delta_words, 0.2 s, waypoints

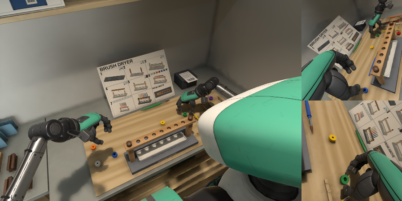R 161 710 706, -1 100 0, -94 -1 33, 34, tips 15 22 124, 23 72 125, 6 71 125, -10 40 66, -21 39 59. L -194 513 398, 21 97 10, -32 17 -93, 34, tips 14 -22 124, 24 -71 125, 7 -71 125, -10 -40 65, -22 -39 60. Base. Camera 763, -3 66 75, 100 5 0

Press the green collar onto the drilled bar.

R right 0 tipaway 0 open 1t500500500i500500500m500500500l500500500 L right 0 close 1t500499500i500500500m500500500r500500500l500500500 B500500500
